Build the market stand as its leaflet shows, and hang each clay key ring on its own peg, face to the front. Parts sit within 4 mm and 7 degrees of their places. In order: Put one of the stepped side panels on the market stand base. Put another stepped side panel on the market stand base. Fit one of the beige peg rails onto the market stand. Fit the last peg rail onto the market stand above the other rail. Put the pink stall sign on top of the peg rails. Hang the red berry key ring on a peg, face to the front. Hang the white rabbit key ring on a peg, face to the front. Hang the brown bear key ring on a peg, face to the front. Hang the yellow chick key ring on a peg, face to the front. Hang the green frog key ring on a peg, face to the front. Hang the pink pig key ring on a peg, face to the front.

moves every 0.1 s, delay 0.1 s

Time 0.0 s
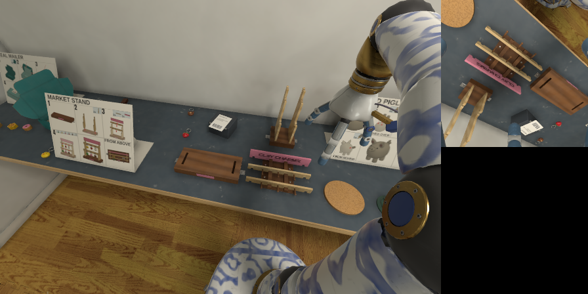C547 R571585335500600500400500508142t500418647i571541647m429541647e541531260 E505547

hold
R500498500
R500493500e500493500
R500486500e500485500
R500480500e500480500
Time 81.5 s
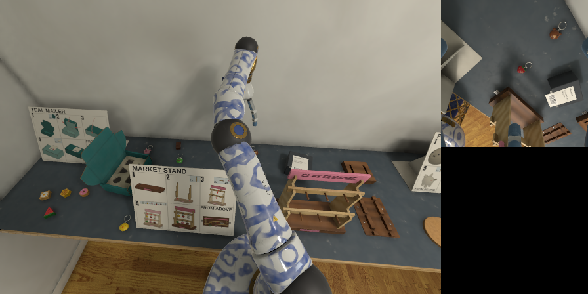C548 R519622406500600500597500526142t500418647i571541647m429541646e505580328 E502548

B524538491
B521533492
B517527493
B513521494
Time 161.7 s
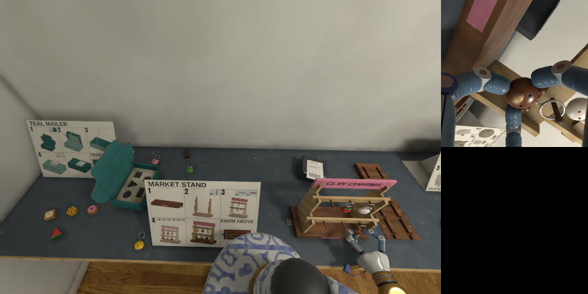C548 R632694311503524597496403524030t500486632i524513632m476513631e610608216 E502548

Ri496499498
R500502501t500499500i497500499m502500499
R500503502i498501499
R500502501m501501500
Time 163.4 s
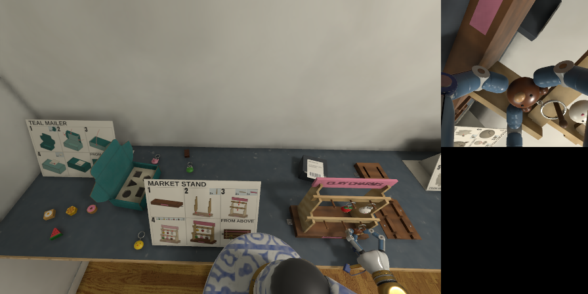C548 R632694311503524597496403524034t500484633i526515633m475514632e610609215 E502548

hold
hold
hold
hold
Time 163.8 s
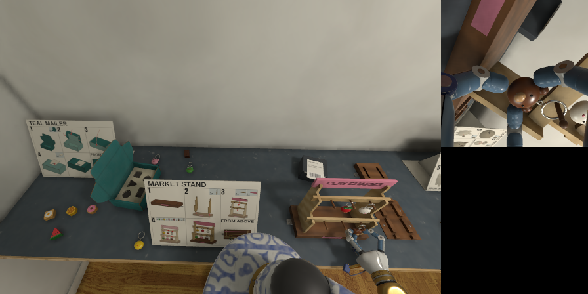C548 R632695311503524597496403524034t500484633i526515633m475515632e609610214 E502548

hold
Rt500495500i500500499m499500500
Rt500488500i501501500m498501500
Rt500485500i502501500m498501500
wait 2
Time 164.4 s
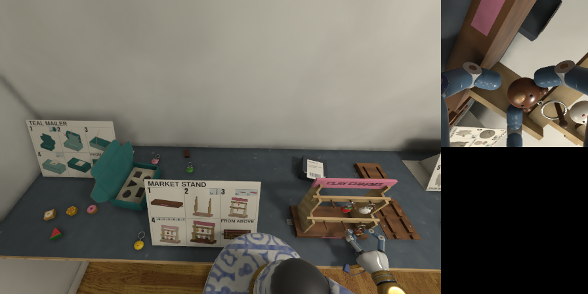C548 R632695311503524597496403524042t500474633i526515632m474515633e609610214 E502548

hold
hold
hold
hold
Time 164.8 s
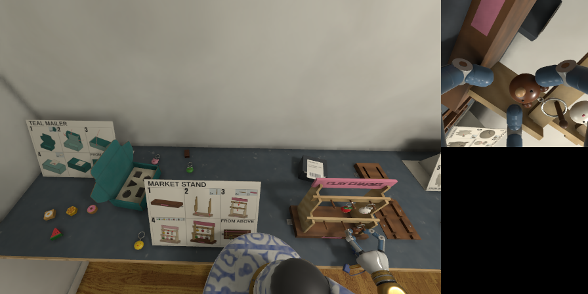C548 R632695311503524597496403524047t500468633i527516633m473516633e609610214 E502548

R499499490e494501491
R499498478e487500481
R499495466500501502500e482498476
R499493460500501508500e482491478
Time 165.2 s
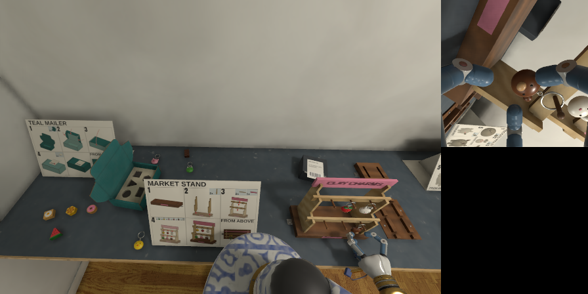C548 R632694306503524597496403524047t500468633i527516633m473516633e606610209 E502548

R499491470501504523500e494483495
R499490484502507537500
R500489491502509543500
R500489493502509544500
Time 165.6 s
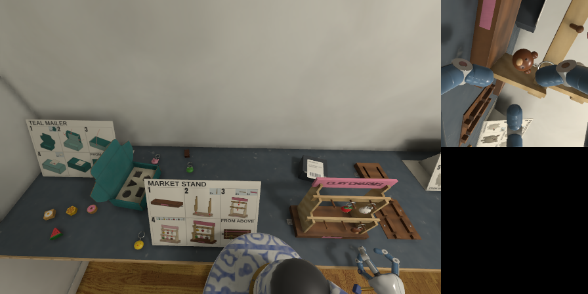C548 R631691293502523597530407522047t500468633i527516633m473516633e603603206 E502548

R500489494503509544500
R500489494502509544500
R500489493502509544500
R500489493502510544500
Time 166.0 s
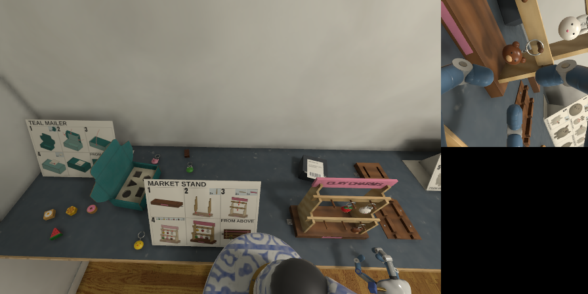C548 R631686290502521598579440512047t500468633i527516633m473516633e605596212 E502548

R499490494502509544500
R499490494503509544500
R500489494502509543500
R499490494502509540500
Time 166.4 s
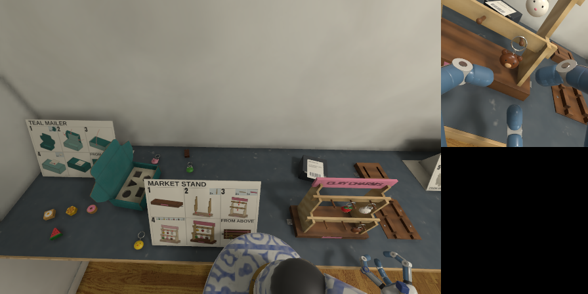C548 R631681287502519598599512495047t500468633i527516633m473516633e607590216 E502548

R500494497501506525500
R500498499501502509500
hold
hold
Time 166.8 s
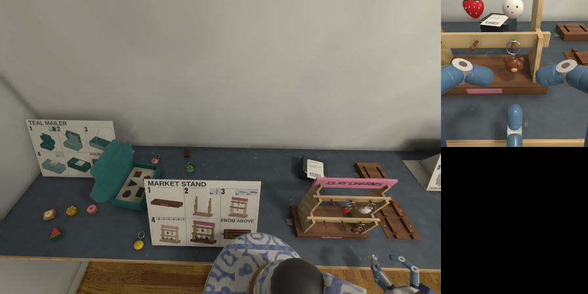C548 R631678285504519598586549487047t500468633i527516633m473516633e607587219 E502548

hold
B497503500
B493508500
B489513500
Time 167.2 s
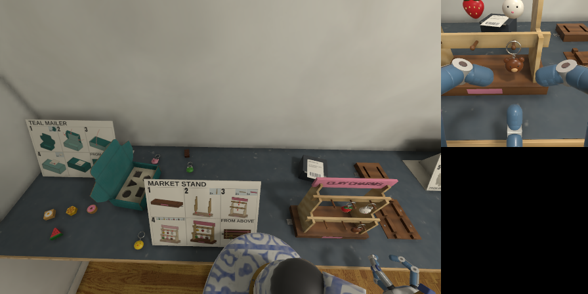C548 R631678285504519598586549487047t500468633i527516633m473516633e607587218 E502548

B484517500
B479521501
B476526501
B473530501
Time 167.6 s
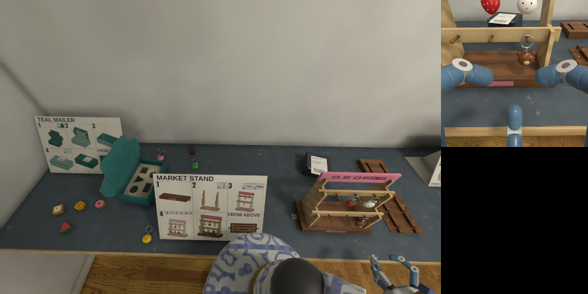C548 R631678285504518598586549488047t500468633i527516633m473516633e607587219 E502548

B471531501
B469533500
B468534500
B467535501
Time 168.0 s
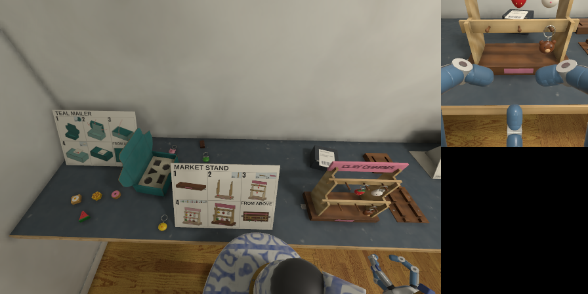C548 R631678285504518598586549488047t500468633i527516633m473516633e607587219 E502548

B468534501
B470533501
B472531501
B475527500
